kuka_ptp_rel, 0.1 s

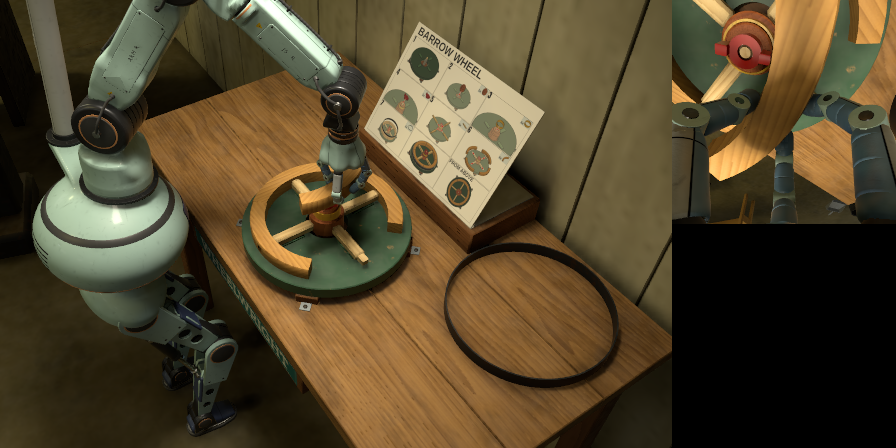R joints 43 21 107 7 48 28, 337 -312 199, 0 2 -100, 25 -97 -2, 36, tips 0 -31 147, 20 12 145, -20 12 145. Torso joints 292. Base. Camera -242 -1194 1207, 37 58 -73, 84 -54 0

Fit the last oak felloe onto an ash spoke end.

PTP_REL {A1 2.18, A2 2.30, A3 -2.28, A4 0.35, A5 0.27, A6 0.77}
GRIP(21.0)
